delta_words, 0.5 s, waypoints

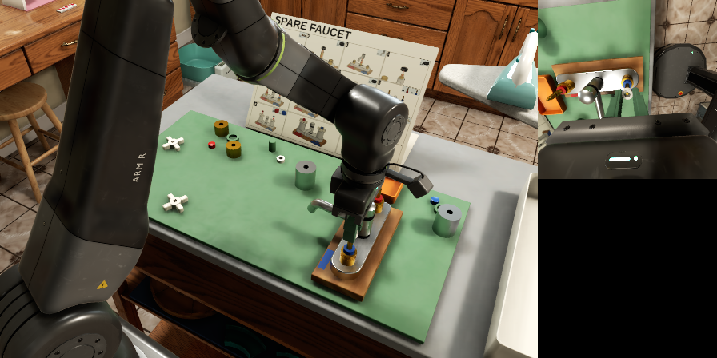R 141 579 527, -1 100 0, -49 0 -87, 18. Base. Camera 715, 0 66 75, 100 0 0

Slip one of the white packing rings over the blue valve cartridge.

R down 15 tipaway 0 close 18 B500500500
